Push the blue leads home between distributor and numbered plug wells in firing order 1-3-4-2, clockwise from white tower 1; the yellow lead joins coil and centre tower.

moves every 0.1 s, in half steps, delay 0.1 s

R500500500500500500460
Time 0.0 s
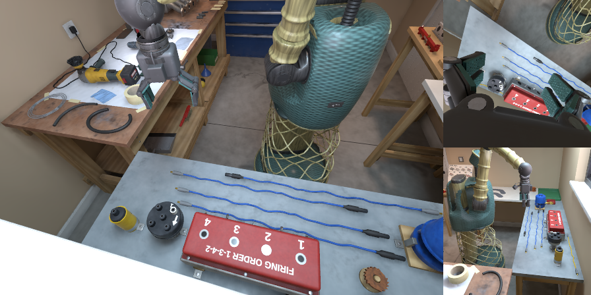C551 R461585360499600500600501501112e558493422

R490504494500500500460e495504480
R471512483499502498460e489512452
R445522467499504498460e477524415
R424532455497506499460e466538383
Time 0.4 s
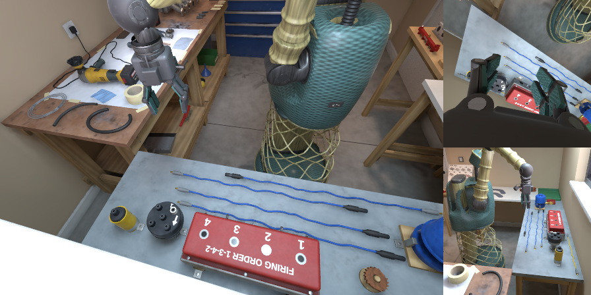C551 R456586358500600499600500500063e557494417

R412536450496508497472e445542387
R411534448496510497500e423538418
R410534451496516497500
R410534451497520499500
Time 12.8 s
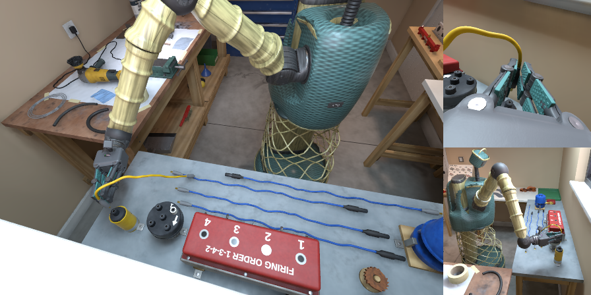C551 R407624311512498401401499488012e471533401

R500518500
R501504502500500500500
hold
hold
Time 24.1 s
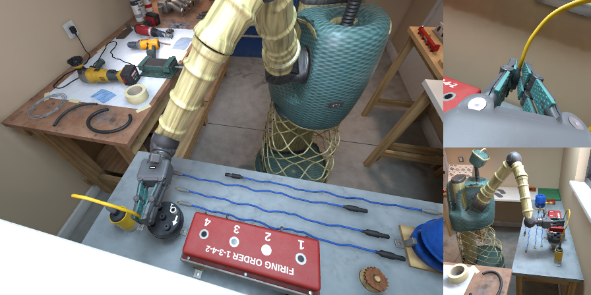C551 R444620295494503400400500506013e519521373

R514540555
R513522543499500503500
R507510523
hold
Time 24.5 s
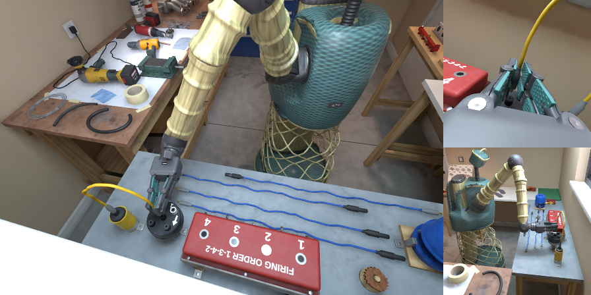C551 R446628305493501400400499507013e513525371

hold
hold
R498508501499500498500
R496516500
R496518500
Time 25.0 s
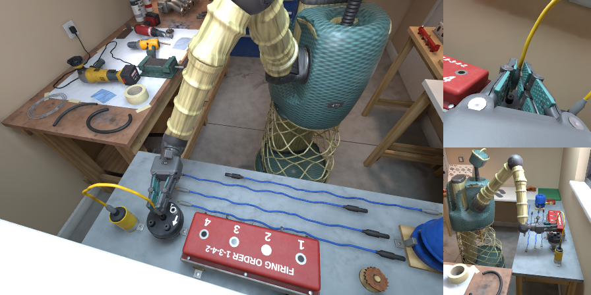C551 R446629305493501400400499507013e511526371

R500514500e493512490
R503510501e495512489
R501510502e494510492
R501518502e492512493
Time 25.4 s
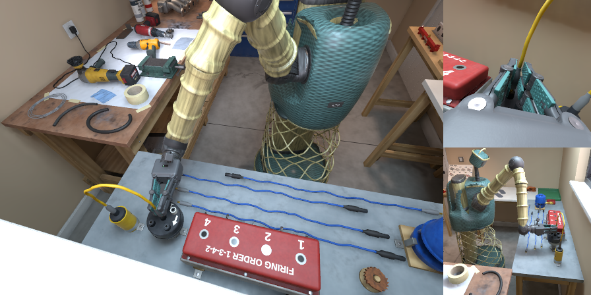C551 R446633305493500400400499507013e509529369

R500524500502500499500e491514491
R500526500504500498500e493514490
R500528500505500497500
R499526498
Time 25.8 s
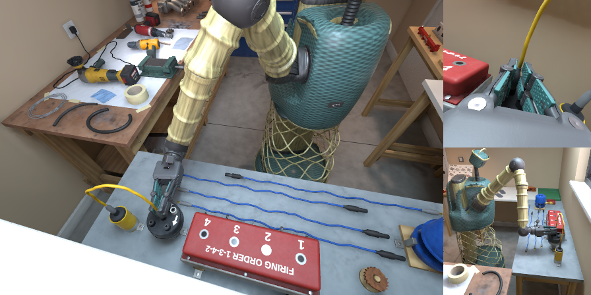C551 R446635305493500400400500507013e507531368

R500524500
R500512500504500500500
R501498502503500501500
R501496502
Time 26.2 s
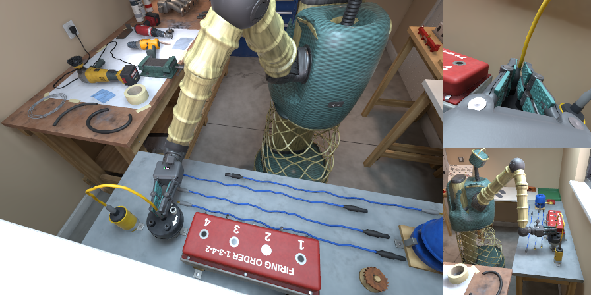C551 R446635305493499400400499507013e507531368

R501496502500500500500
hold
hold
R501496502500500500510
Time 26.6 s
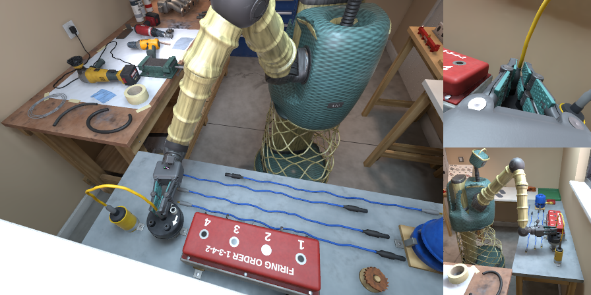C551 R446635305493500400400500507013e507530369

R501496502500500500507
hold
hold
R501498511e501500497
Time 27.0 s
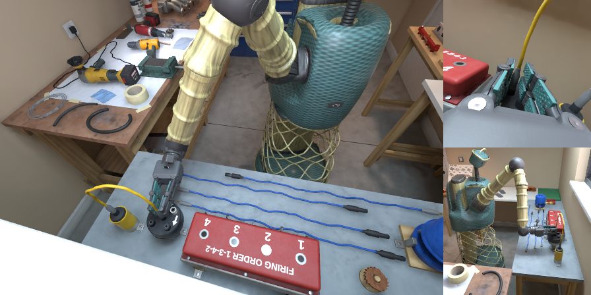C551 R446635305493500400400500507020e507530369

R504496534e500496504
R507488559503500501500e504484516
R507476581509500500500e519468529
R507462595515500499500e536454536
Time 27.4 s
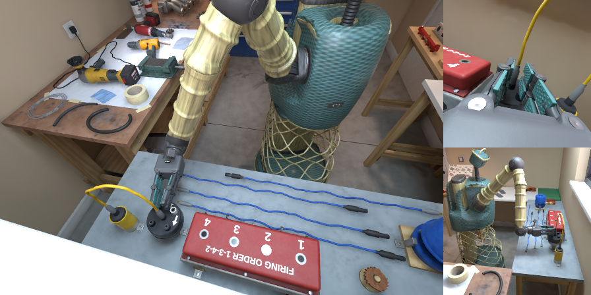C551 R446634312493501400400500507020e508528370

R508456597520500499500e550450537
R509452594520498499520e557450538
R507452595521498498500e561454537
R506458584520500499500e556462530
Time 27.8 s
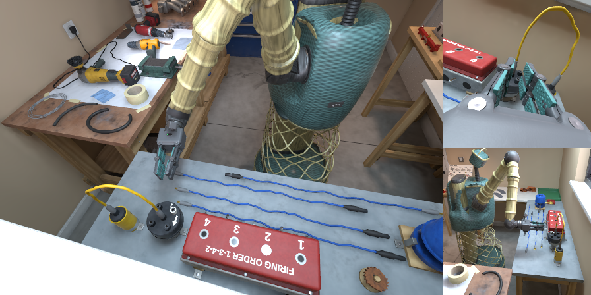C551 R448625333493514401400499507021e518518378

R506466564515500499500e543472523
R504478538509500500500e525484514
R501492515
R499498503502500499500
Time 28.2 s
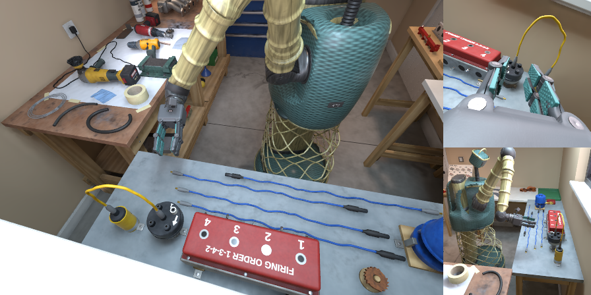C551 R449618347493525403400499507040e527512383

hold
hold
R503500501 B499500497
B497500487
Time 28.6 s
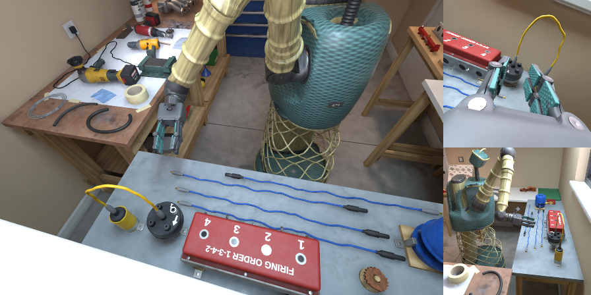C551 R448618348493526404400499507040e527511384

B494500473
R498498505 B491500459
R496498506 B488501447
B486501437
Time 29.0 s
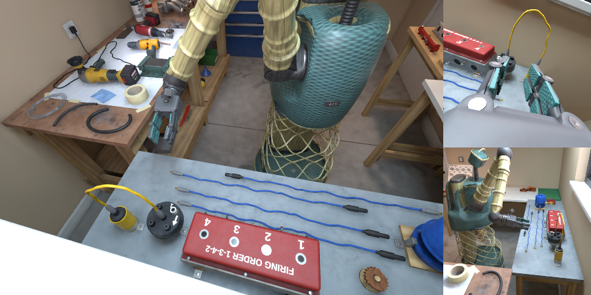C551 R440618362486526404401499514040e521511392

R500500504 B485501431
B484501428
B484501427
B484501429
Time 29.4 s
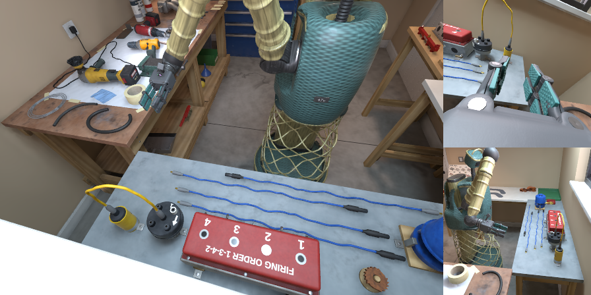C551 R422618406467526409406499534040e508511419

B485501434
B487501443
R501498497 B489501453
B492500465
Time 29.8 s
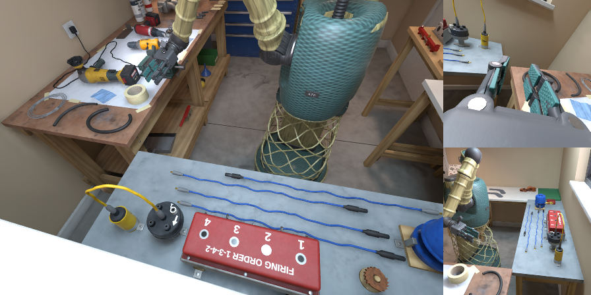C551 R414618451450526417415500552040e500511446

R502498495 B495500479
hold
R501500493
hold
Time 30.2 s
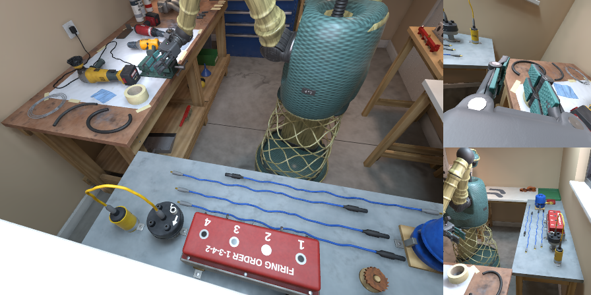C551 R413618467444526421418499558040e499511456

hold
hold
hold
hold
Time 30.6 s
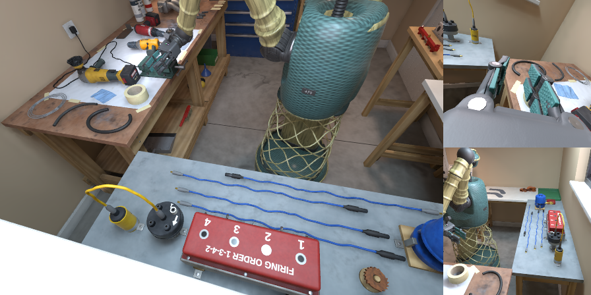C551 R413618466444526421419499558040e500511456

Re503494514
Re506484535
Re508478547
Re508480547
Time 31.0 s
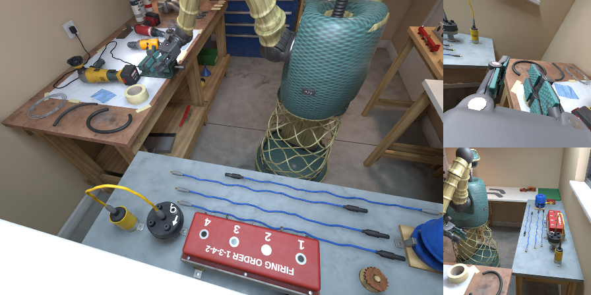C551 R413618466444526421419499558040e500510459

R502498499500500500490e508482547
R504500491503494501500e504492521
R506500481505488502500e498506483
R510502466509480504500e497512463
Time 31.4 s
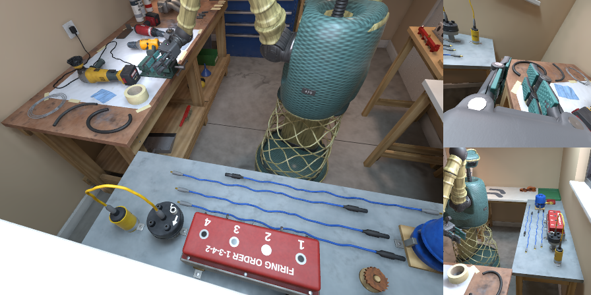C551 R414618465445526421418499557030e501506468

R515504454513472507500e498512465
R516502452513468507500e499510471
R518502451513466507500e500510473
R517502449513466509500e502510472
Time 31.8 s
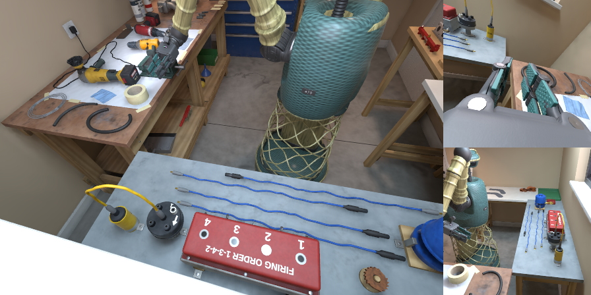C551 R417619455462532413408490537030e501509459

R517504449513466509500e503510470
R517504449513466509500e504512467
R516504447512468510500e505512466
R518502446513468512500e509510464
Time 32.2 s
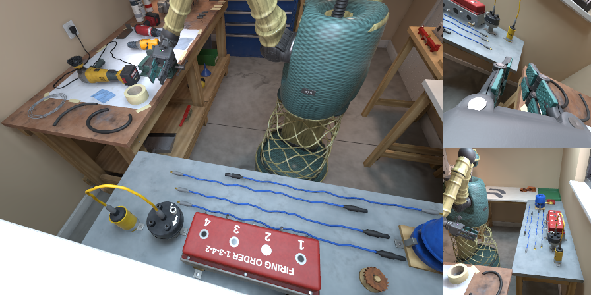C551 R420620445480538410403482514030e502511454

R520502445513466512500e511512463
R520502445513466512500e512512462
R518504446513468512500e514514462
R517504445513470512500e515514459
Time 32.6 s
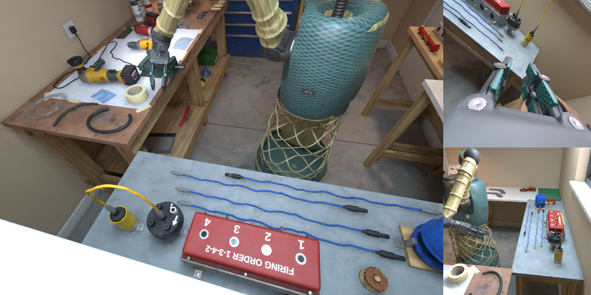C551 R424621432501547412405473484030e505514443

R519504444513468512500e518506473
R520504441512468514500e519502479
R520504441513470516500
R520504438513470516500
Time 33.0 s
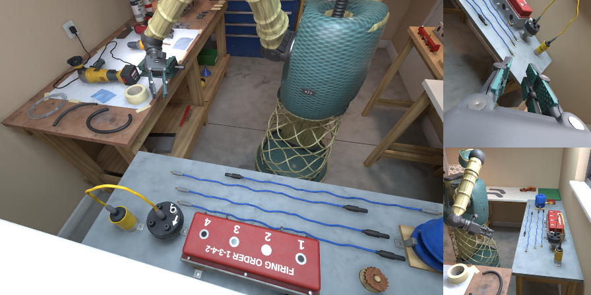C551 R427622421515555418413467463030e508515439

R522504433513470516500
R520504432513472516500e538520447
R521506431513472518500e543524443
R522506424514472520500e548522444
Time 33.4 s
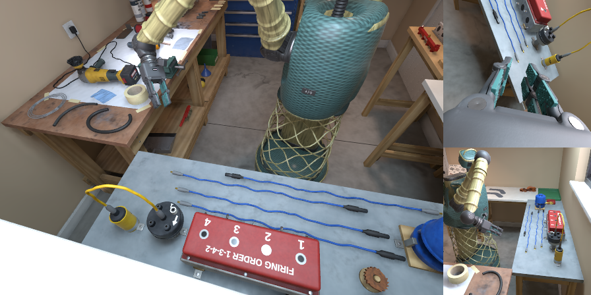C551 R432623407525565428429462441030e515519428

R523506421514474520500e553524444
R524506419515476521500e559528444
R526506413516476523500e557510467
R528506405519478524500e547488499
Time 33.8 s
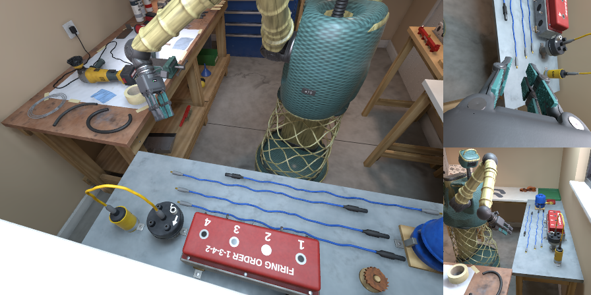C551 R436625390527577442448461424030e527524416

R528506405519482524500e538478514
R528510403521486523500e534484510
R528514399523490524500e530492501
R525524402523492524500e524502490
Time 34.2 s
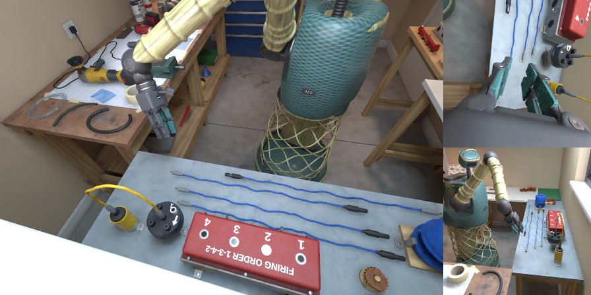C551 R443627366519590460468467411030e537521416

R521536409525494523500e516516478
R517554418523498520500e498526474
R513570424522500516500e481530471
R509584437518500513500e465534471
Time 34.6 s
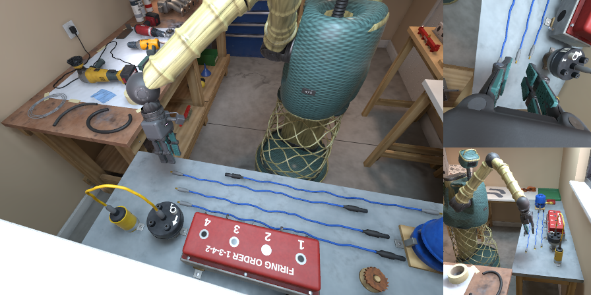C551 R447635348506597476476478405030e538525412

R503590449516500510500e458540470
R501580462513502507500e468544467
R498562474510502506500e479536472
R502536486506500504500e487522484
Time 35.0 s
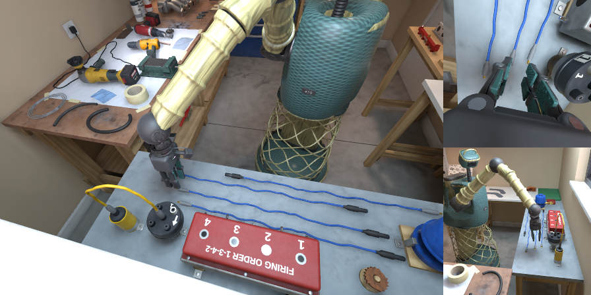C551 R448653336499599489477489403030e531534405

Re496508496
hold
hold
R511508490
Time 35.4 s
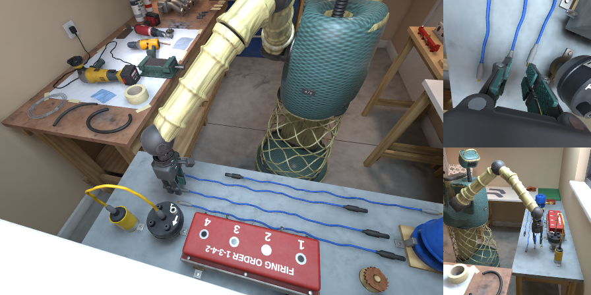C551 R448658334497600492477492403030e529537403

R521518480500502500500e498504496
R533530468500504500500e495508494
R539536462498504501500e502516486
R535542467e497518486
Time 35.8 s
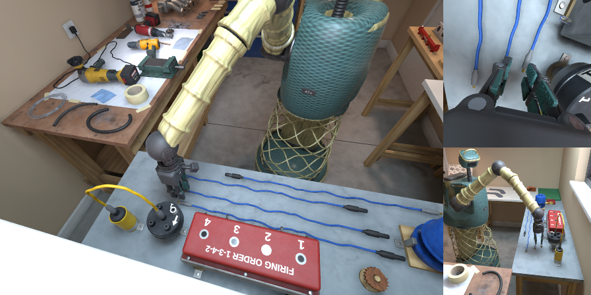C551 R452661330497600492475491403030e529538402

R524542477500502500500e483514493
R510532488e481510498
R501520497
R500508500
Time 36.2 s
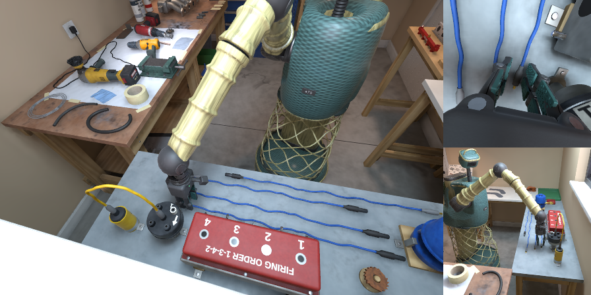C551 R457670325497600492474491404030e527541399

R500502500
hold
R500500500500500500470
hold
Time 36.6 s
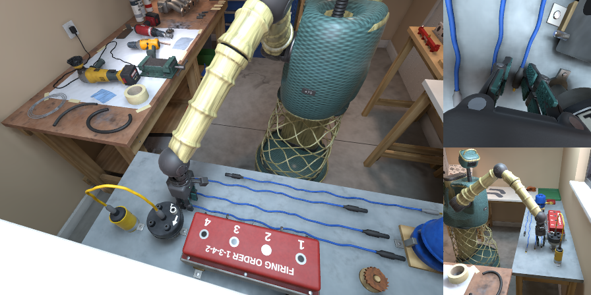C551 R457671325497600491474491404030e526542399

hold
hold
hold
hold
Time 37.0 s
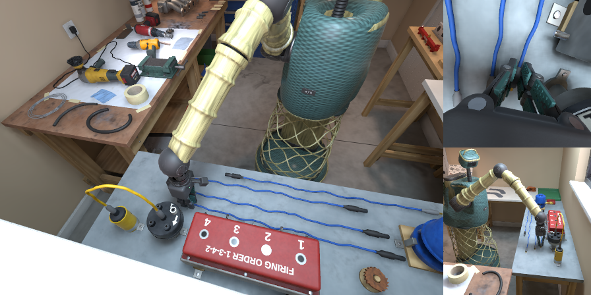C551 R457671325497600491474491404013e526542399

R501476502496502497500
R502452504495502494500
R501434506490506485500
R500430504484508477500
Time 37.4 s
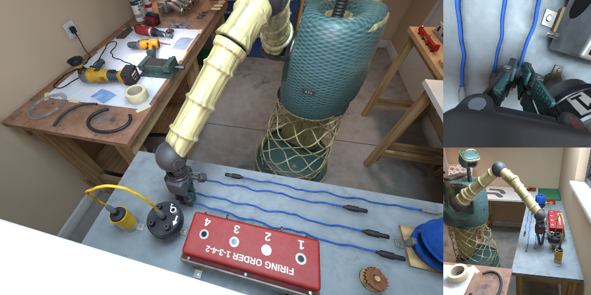C551 R457662325502599487471488405013e524536405

R497434504481510471500
R496438502480512470500
R496438500480512470500
R494440501480510470500
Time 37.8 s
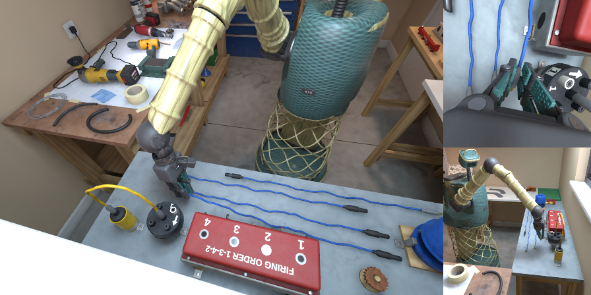C551 R457650326518595474461483409013e513530415

R489444501478510469500
R482450500478512469500
R476456496479512468500
R471460492480512470500
